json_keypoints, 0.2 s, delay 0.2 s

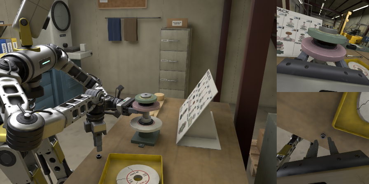R 356 -183 56, 0 0 -100, 44 -90 0, 32. L 550 -24 153, 91 -40 4, -40 -91 0, 69. Base. Camera 530 -949 544, -1 95 -32, 100 1 -1
{"right": {"points": [356.2, -182.7, 175.6, 344.6, -159.3, 55.6, 367.5, -205.8, 55.5]}, "left": {"points": [440.2, 24.0, 147.5, 532.0, -65.0, 152.5, 567.8, 16.0, 152.5]}, "base": [0.0, 0.0, 0.000]}

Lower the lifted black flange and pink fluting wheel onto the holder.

{"right": {"points": [355.4, -182.7, 176.0, 344.0, -159.3, 56.0, 366.9, -205.8, 55.9]}, "left": {"points": [440.1, 23.6, 136.3, 533.8, -60.9, 142.4, 565.6, 11.1, 142.5]}, "base": [-0.2, 0.0, 0.000]}
